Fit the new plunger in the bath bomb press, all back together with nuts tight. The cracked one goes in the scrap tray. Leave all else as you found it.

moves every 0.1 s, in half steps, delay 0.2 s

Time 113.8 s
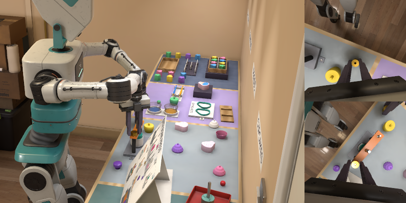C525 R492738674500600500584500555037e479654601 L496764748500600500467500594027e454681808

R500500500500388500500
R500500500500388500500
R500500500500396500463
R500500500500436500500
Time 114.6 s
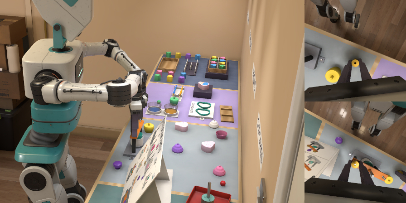C525 R492738674500600500485500599027e479657600 L496764748500600500467500594027e454681808

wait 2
R500500500500548500500 L500484500
R500500500500596500500e500490506 L500466500
R500500500500610500500 L502442500
R500500500500612500500 L502422500
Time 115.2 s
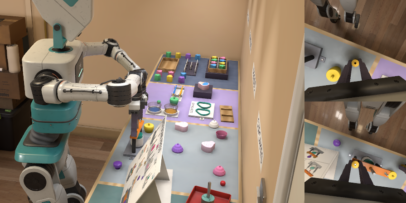C525 R492738674500600500520500598027e479656601 L496761748500600500467500594027e454680809

R500500500500612500500 L500412500
R500500500500612500500e500492506 L500414500500492502500
R500500500500612500500 L506434498500460502500
R500500500500614500500 L510454498500426500500e508480496
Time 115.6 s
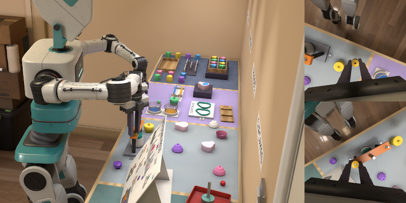C525 R492738674500600500587500549027e479654601 L496743748500600500464500593027e453674810

R500500500500614500500 L514468498502408500500
R500500500500612500500e498484502 L514474496500402500500
R498500500500612500500 L514478496500406500500
R498500500500612500500 L512478498500416498500
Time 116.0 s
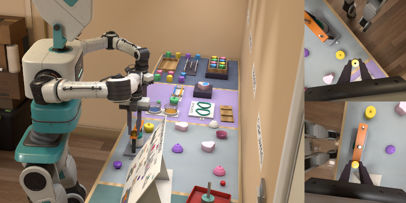C525 R492738674500600500594500466027e479652602 L498734747499600500415499553027e455671808

R498500500500612500500 L508484498500440498500
R498500500500612500500 L504490500500462500500
R498500500500614500500e498484504 L502496500500482500500
R498500500500614500500 L502500500500494500500
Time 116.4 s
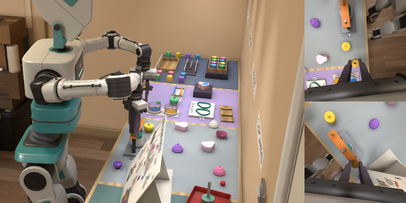C525 R492738674500600500537500407027e479650602 L500731747500600500400500508027e457670808

R498500500500612500500
R498500500500612500500
R498500500500612500500e496482504
R498500500500612500500
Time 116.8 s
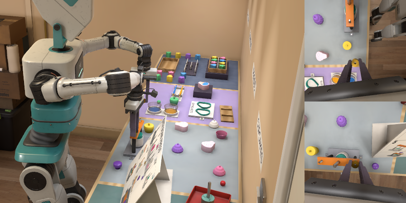C525 R492738673500600500453500412027e478647603 L501731747500600500400500505027e457670808

R498500500500612500500
R498500502500606500510
R498500502500566500500
R498500502500522500500
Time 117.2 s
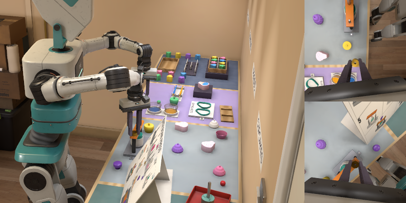C525 R492738673500600500403500475027e478644605 L501731747500600500400500505027e457670808

hold
R502500498500492500500
R502500498500452500500
R502500500500410500500
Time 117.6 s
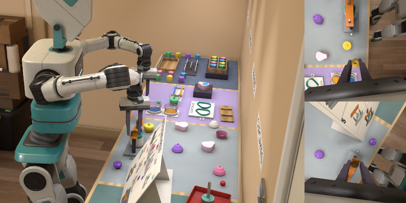C525 R491738674500600500402500483037e477643605 L501731747500600500400500505027e457670808

R500500500500392500500e502510496
R500500500500388500500
R500500500500386500500
R500500500500388500500
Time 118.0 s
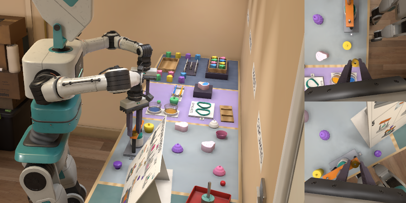C525 R492738674500600500440500420037e478646604 L501731747500600500400500505027e457670808

R500500500502388500500
R500500500502388500500e500508494
R500500500500388500500
R500500500500386500500
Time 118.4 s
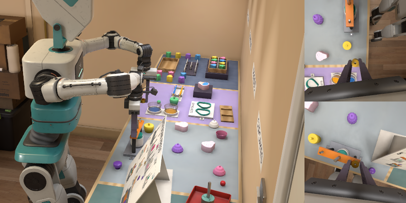C525 R492738674500600500521500402037e478649602 L501731747500600500400500505027e457670808

R500500500500386500500
R500500500500388500500
R500500500500388500500e500504496
R500500500500388500500
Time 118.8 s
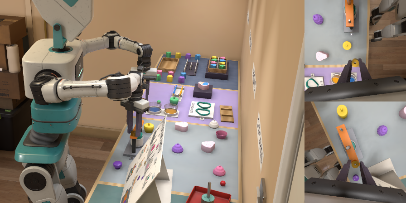C525 R492738674500600500588500453037e479652602 L501731747500600500400500505027e457670808

R500500500500388500500
R500500500500388500500
R500500500500388500500
R500502500500388500500e500506496
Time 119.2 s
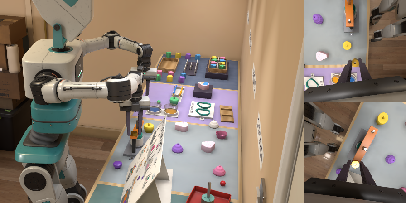C525 R492738674500600500594500535037e479654601 L501731747500600500400500505027e457670808

R500500500500388500500
R500498500500388500500
R500500500500386500500
R500502500500394500463
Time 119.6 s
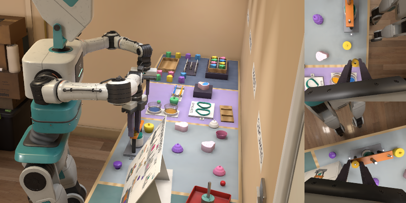C525 R492738674500600500535500594037e479656601 L501731747500600500400500505027e457670808

R500500500500436500500e500498502
R500500500500478500500
hold
hold
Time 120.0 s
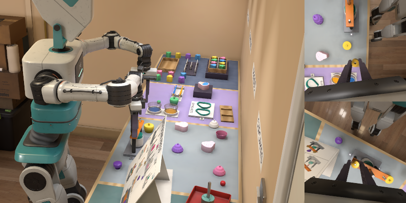C525 R492738674500600500485500599036e479656601 L501731747500600500400500505027e457670808

R500500500
R500500500500508500500
R500500500500548500500
R500500500500590500500
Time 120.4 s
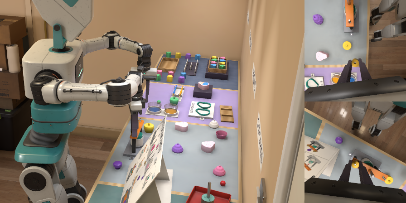C525 R492738674500600500487500599027e479656601 L501731747500600500400500505027e457670808

R500500500500608500500
R500500500500612500500e500490504
R500500500500614500500
R500500500500614500500
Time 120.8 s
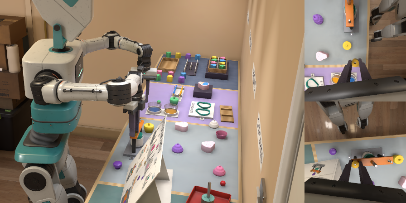C525 R492738674500600500559500581027e479655601 L501731747500600500400500505027e457670808

R500500500500612500500
R500500500500612500500e498486502
R500500500500612500500
R500500500500612500500
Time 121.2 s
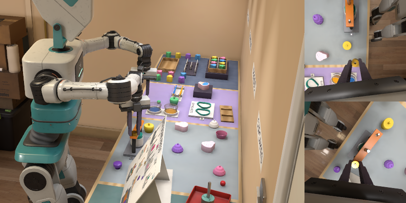C525 R492738674500600500600500509027e479653602 L501731747500600500400500505027e457670808

R498500500500612500500
R498500500500614500500
R498500500500614500500e498486502
R498500500500612500500
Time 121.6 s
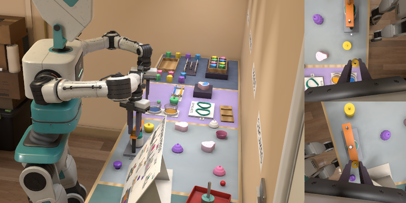C525 R492738674500600500572500430027e479652602 L501731747500600500400500505027e457670808

R498500500500612500500
R498500500500612500500
R498500500500612500500e498484504
R498500500500612500500
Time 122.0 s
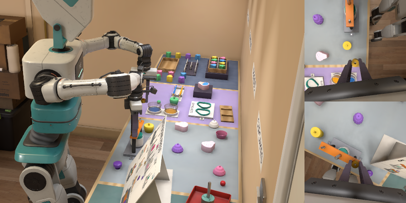C525 R492738674500600500494500400027e478649603 L501731747500600500400500505027e457670808

R498500500500612500500
R498500500500614500500
R498500500500614500500e496482508
R498500500500604500510
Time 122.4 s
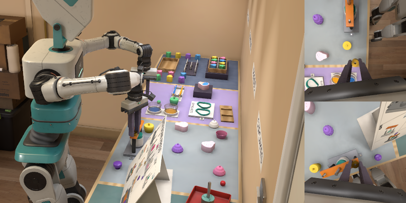C525 R492738673500600500421500439027e478646604 L501731747500600500400500505027e457670808

R498500500500564500500
R500500500500522500500
hold
hold
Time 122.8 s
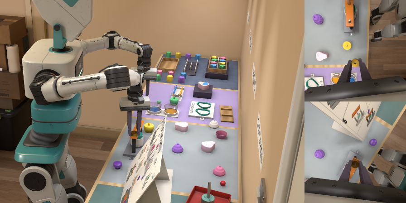C525 R492738673500600500401500485027e477644605 L501731747500600500400500505027e457670808

R500500500
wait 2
R500500500500454500500
R500500500500406500500
R500500500500388500500
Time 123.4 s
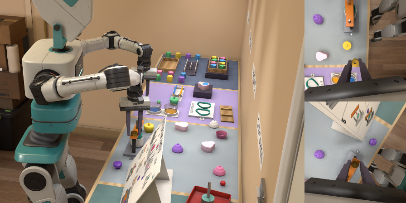C525 R492738674500600500402500480037e478644604 L501731747500600500400500505027e457670808

R500500500500388500500
R502500500500388500500e502508498
R500500500500388500500
R498500500500388500500
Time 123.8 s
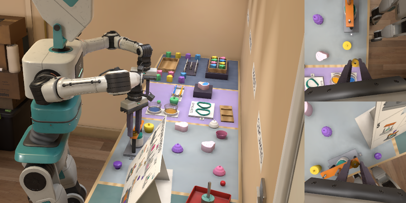C525 R492738673500600500449500414037e478648603 L501731747500600500400500505027e457670808

R500500500500386500500
R502500500502386500500
R500500500502388500500e500508496
R500500500500388500500
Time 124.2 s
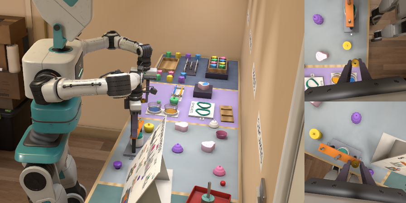C525 R492738674500600500532500405037e479651602 L501731747500600500400500505027e457670808

R500500500500388500500
R500500500500388500500
R500500500500388500500
R500500502500388500500e500502496
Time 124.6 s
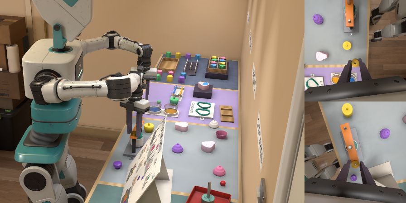C525 R492738674500600500593500462037e479653602 L501731747500600500400500505027e457670808

R500500500500388500500
R498500500500386500500
R500500500500386500500
R500500500500388500500
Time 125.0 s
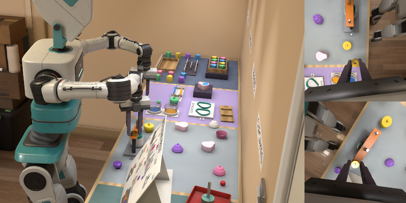C525 R492738674500600500589500545037e479654601 L501731747500600500400500505027e457670808

R500500500500388500500
R500500500500388500500e500502500
R500500500500396500463
R500500500500436500500
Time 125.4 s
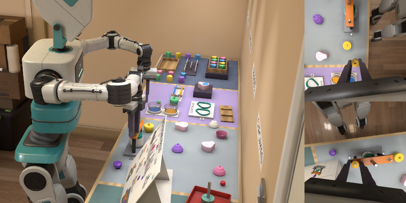C525 R492738674500600500524500597037e479656601 L501731747500600500400500505027e457670808

R500502498498478500500
R500500500
R500500500500500500500
hold
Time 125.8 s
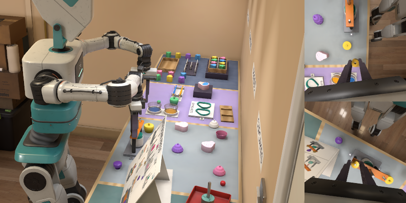C525 R492738674500600500485500599027e479657601 L501731747500600500400500505027e457670808

R500500500500508500500
R500500500500544500500
R500500500500584500500
R500500500500604500500e500492504
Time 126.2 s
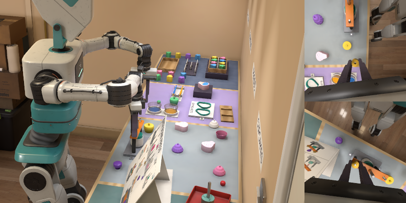C525 R492738674500600500492500600027e479657601 L501731747500600500400500505027e457670808

R500500500500608500500
R500500500500606500500
R500500500500606500500e498488500
R500500500500606500500
